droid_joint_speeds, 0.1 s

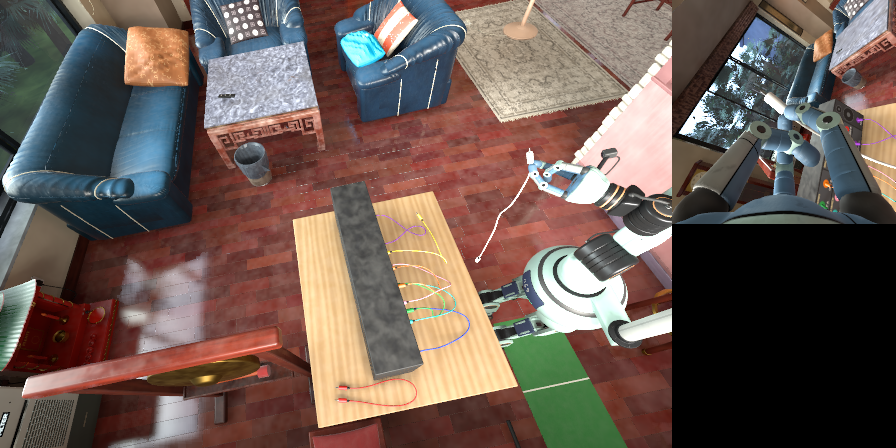R joints -20 -44 131 -94 63 -87, 306 -134 635, 73 -68 1, 1 -1 -100, 13, tips 0 28 99, 7 5 146, -6 5 146. Torso joints 304. Base. Camera 785 353 1254, 5 -51 -86, -99 6 -9

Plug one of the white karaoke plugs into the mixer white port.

[0.00, 0.00, 0.00, 0.00, 0.00, 0.00, 0.90, 0.000, 0.000, 0.000, 0.000, 0.000, 0.000, 0.000, 0.000, 0.000, 0.000, 0.000, 0.000, 0.00]
